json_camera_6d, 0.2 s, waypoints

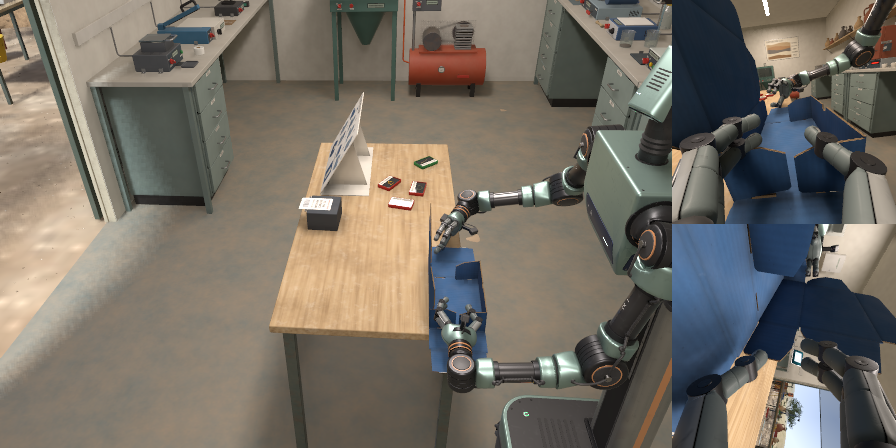R 332 66 1822, -55 60 -59, 4 -68 -73, 36, tips 0 -27 145, 12 26 147, -12 26 146. L 334 228 1552, 13 -57 81, 98 18 -3, 47, tips 0 31 145, 12 -34 147, -12 -32 146. Base. Camera 1955, -4 -83 -56
{"right": {"position": [0.332, 0.066, 1.822], "rotation": [0.836, 0.426, -0.346, 0.044, -0.681, -0.731], "gripper": 0.036, "thumb": [0.000, -0.027, 0.145], "index": [0.012, 0.026, 0.147], "middle": [-0.012, 0.026, 0.146]}, "left": {"position": [0.334, 0.228, 1.552], "rotation": [0.133, -0.803, -0.581, 0.982, 0.185, -0.031], "gripper": 0.047, "thumb": [0.000, 0.031, 0.145], "index": [0.012, -0.034, 0.147], "middle": [-0.012, -0.032, 0.146]}, "base": [0.000, 0.000, 0.000]}

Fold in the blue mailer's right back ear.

{"right": {"position": [0.292, 0.067, 1.824], "rotation": [0.805, 0.463, -0.370, 0.045, -0.671, -0.740], "gripper": 0.037, "thumb": [0.000, -0.027, 0.145], "index": [0.012, 0.026, 0.147], "middle": [-0.012, 0.026, 0.147]}, "left": {"position": [0.334, 0.236, 1.556], "rotation": [0.118, -0.808, -0.577, 0.984, 0.172, -0.040], "gripper": 0.052, "thumb": [0.000, 0.034, 0.146], "index": [0.012, -0.034, 0.147], "middle": [-0.012, -0.034, 0.147]}, "base": [0.000, 0.000, 0.000]}
